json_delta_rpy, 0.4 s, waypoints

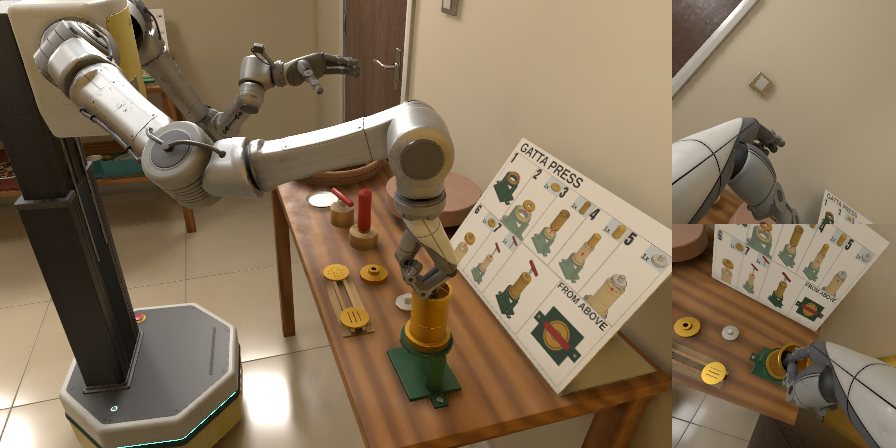R 589 -681 188, -52 6 -85, 85 -8 -52, 0, tips 27 85 101, 31 119 131, 5 43 71, -11 40 63. L 608 -21 328, 56 -82 -14, -82 -51 -28, 104, tips 9 10 133, 25 -112 135, 6 -113 135, -11 -113 131. Base. Camera 420 -1225 646, 13 84 -52, 99 -15 0

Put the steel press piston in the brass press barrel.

{"right": {"position": {"x": 4.6, "y": -3.0, "z": 34.4}, "rotation": {"roll": 0.1, "pitch": 0.4, "yaw": 0.0}, "thumb": {"thumb_x": 0.1, "thumb_y": 0.2, "thumb_z": -0.3}, "index": {"index_x": -0.1, "index_y": 0.3, "index_z": -0.4}, "middle": {"middle_x": 0.1, "middle_y": 0.2, "middle_z": -0.9}, "ring": {"ring_x": 0.0, "ring_y": 0.0, "ring_z": 0.2}}, "left": {"position": {"x": 0.3, "y": -0.6, "z": 0.0}, "rotation": {"roll": 0.1, "pitch": 0.0, "yaw": 0.0}}, "base": {"forward": 0.0, "left": 0.2, "turn_left": 0.0}}
